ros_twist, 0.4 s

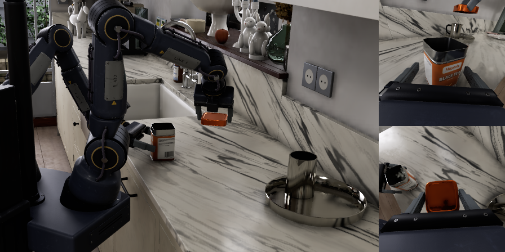R 379 -374 192, 55 17 -82, 29 -96 0, 81. L 425 -157 54, 12 -97 -19, -99 -13 0, 110. Camera -993 -925 645, 86 40 -31, 43 -90 3

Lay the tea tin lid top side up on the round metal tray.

right_twist: {linear: {x: -0.057, y: -0.228, z: 0.017}, angular: {x: 0.00, y: 0.00, z: -0.41}}
right_gripper: {position: 0.071}
left_twist: {linear: {x: -0.023, y: 0.177, z: 0.095}, angular: {x: 0.00, y: 0.00, z: 0.00}}
left_gripper: {position: 0.110}
